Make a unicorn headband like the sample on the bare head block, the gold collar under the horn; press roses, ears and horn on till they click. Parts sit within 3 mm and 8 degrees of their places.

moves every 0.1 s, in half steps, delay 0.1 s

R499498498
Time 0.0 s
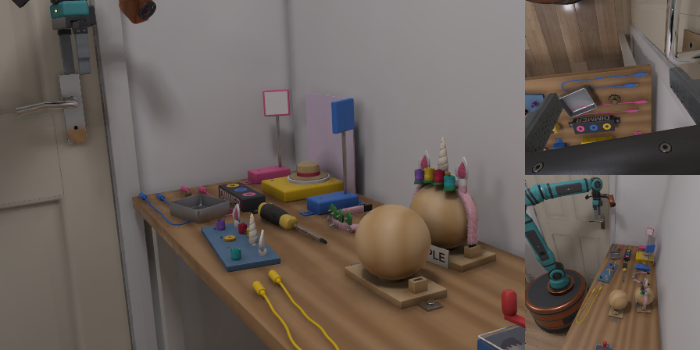C514 R412521563500600500451500587110

B500497500
B500489500
B500478500
B500466499
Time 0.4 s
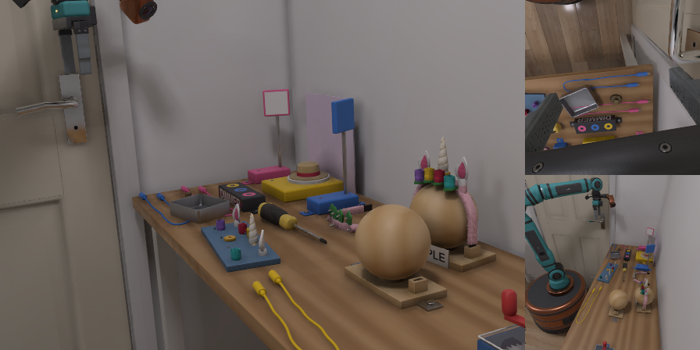C514 R413521561500600500450500587110

B500456499
B500447499
B500440500
B500435499
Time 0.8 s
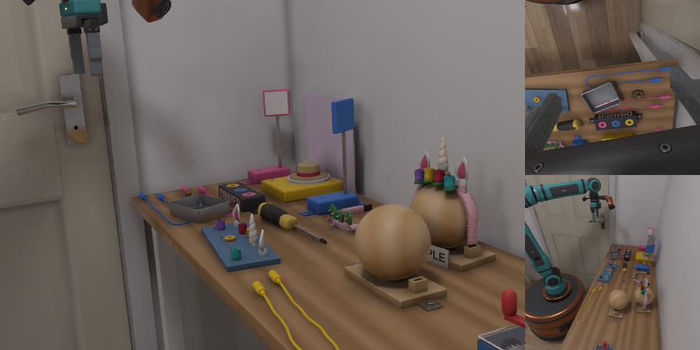C514 R423521544500600500451500587110

B500432499
B500430499
B500431499
B500434499
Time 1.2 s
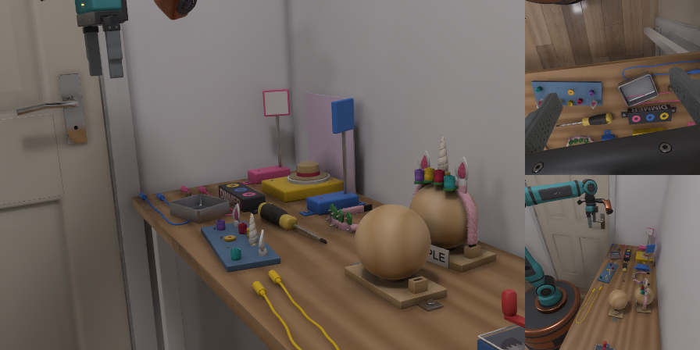C514 R437521519500600500451500587110

B500439499
B500445500
B500453500
B500463499
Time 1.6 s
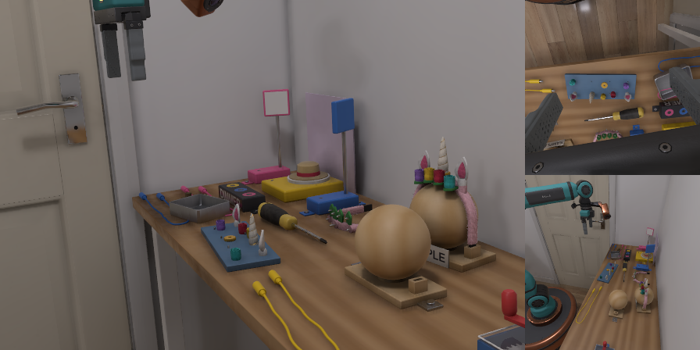C514 R449521497500600500451500587110

B500474499
B500486500
hold
hold
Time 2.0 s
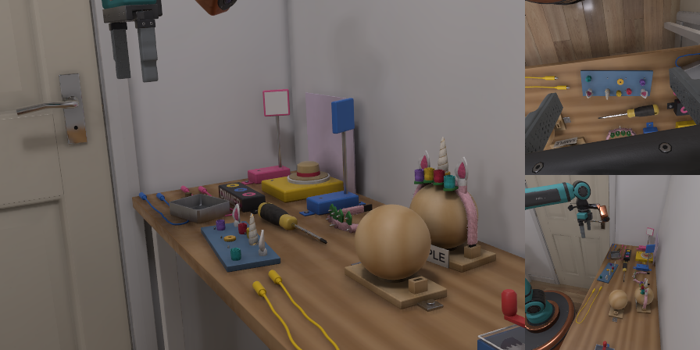C514 R454521488500600500451500587110

hold
hold
hold
R506502501500492500492
R514508503500484500500
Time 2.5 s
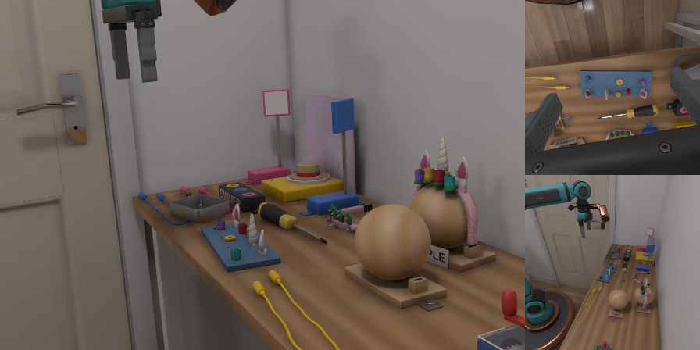C514 R454521489500600500451500587110

R524516508499472498500
R530520509499464498500
R534524511499458498500
R537524512499456498500
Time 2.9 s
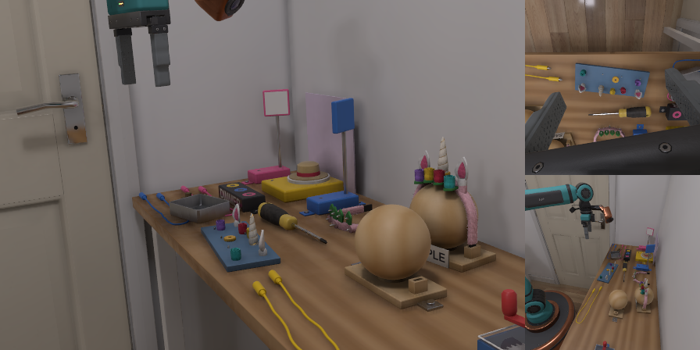C514 R458523490500600499439501579102

R538526513497456499500
R539524512497456499500
R539526512499456498500
R538526511499456498500
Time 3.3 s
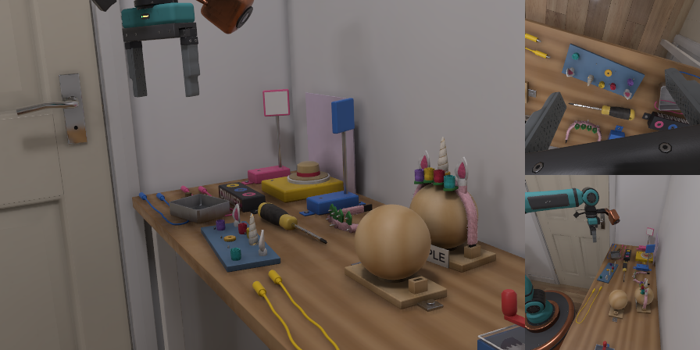C514 R465528493501600498419502559102

R537526512499456498500
R537524512499456498500
R538524513500456500500
R539524512500458500500
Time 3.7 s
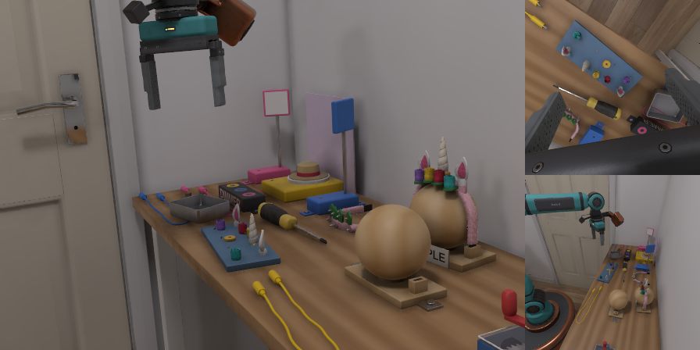C514 R472533495502600497406503534102

R539524512499458498500
R538524511499456498500
R537526512499456498500
R539526512499456498500
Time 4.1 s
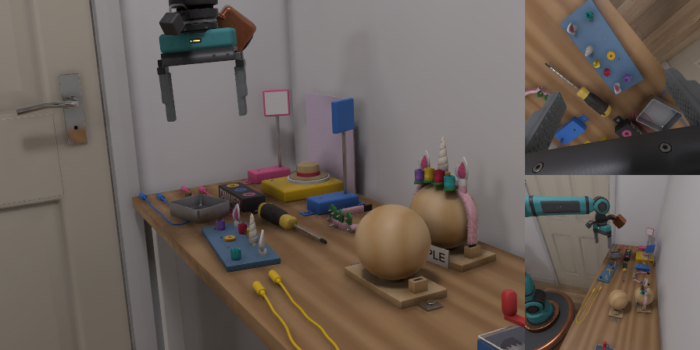C514 R479538498503600497400503507102

R539526512499456498500
R539524512497456499500
R538524513497456499500
R537524512499456498500
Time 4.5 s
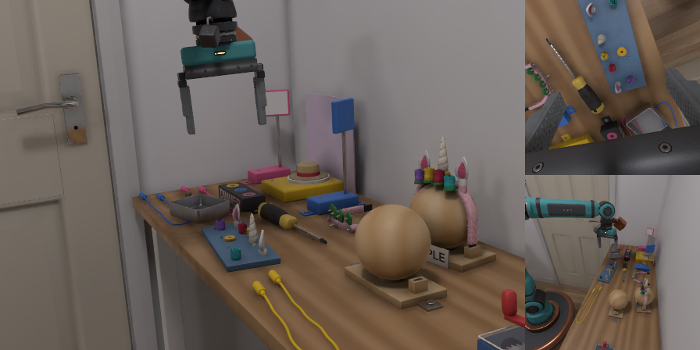C514 R486543501504600498402504478102

R538526513499456498500
R538524511499456498500
R539524512499458498500
R539524512499458498500
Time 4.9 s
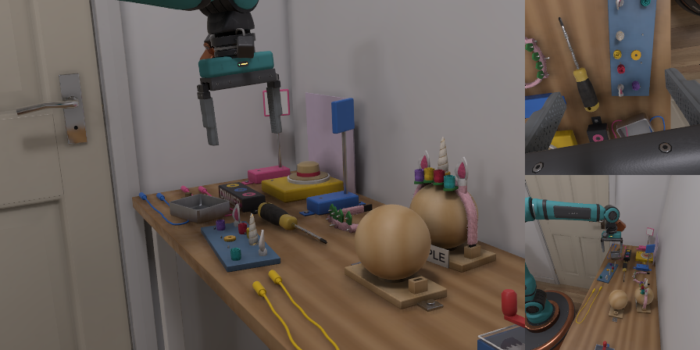C514 R493548504506600498413504452102

R538526513497456499500
R537524512497456499500
R538526513497456499500
R539524512499456498500
